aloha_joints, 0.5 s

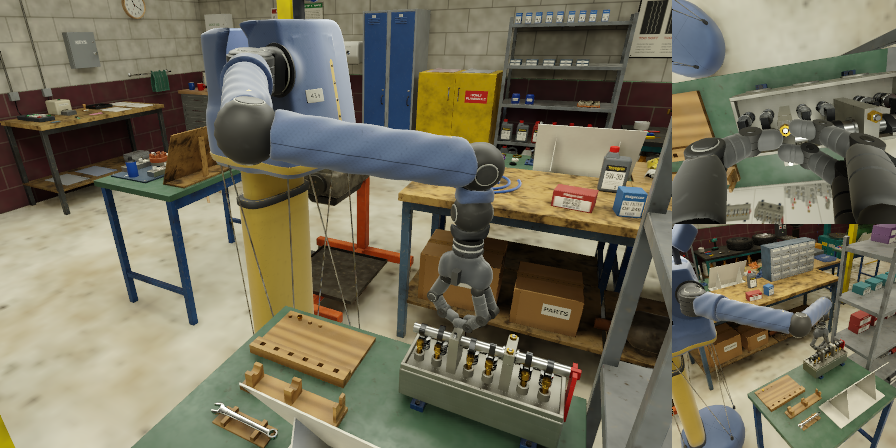R joints 83 44 -94 87 -81 -4 133, 824 -340 177, 0 1 -100, 100 -1 0, 0, tips 0 -13 159, 15 15 161, -15 4 157. Torso joints 889. Camera 1124 -1098 763, -59 70 -41, 77 64 -2
[1.456, 0.776, -1.647, 1.522, -1.409, -0.073, 2.320, 0.00, 0.000, -0.013, 0.159, 0.015, 0.015, 0.161, -0.015, 0.004, 0.157, 0.889]

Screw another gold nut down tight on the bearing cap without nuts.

[1.418, 0.784, -1.585, 1.534, -1.437, -0.102, 2.960, 0.04, 0.000, -0.017, 0.159, 0.015, 0.019, 0.161, -0.015, 0.008, 0.157, 0.888]
